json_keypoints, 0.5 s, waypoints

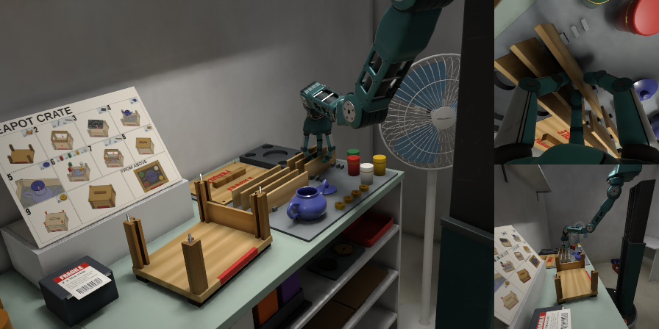R 575 -141 61, 0 0 -100, -70 71 0, 25, tips 0 -21 153, 18 11 152, -18 11 153. Base. Camera -505 752 619, 81 -46 -37, -53 -84 -11
{"arm": {"points": [574.8, -140.9, 180.7, 590.7, -156.6, 60.7, 559.1, -124.4, 60.8], "thumb": [0.0, -20.6, 152.5], "index": [18.2, 10.5, 152.3], "middle": [-18.2, 10.5, 152.8]}, "base": [0.0, 0.0, 0.000]}

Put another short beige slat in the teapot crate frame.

{"arm": {"points": [574.8, -140.8, 180.8, 586.5, -152.3, 60.8, 563.3, -128.7, 60.8], "thumb": [0.0, -15.3, 152.6], "index": [14.5, 8.9, 152.4], "middle": [-12.4, 7.3, 152.0]}}
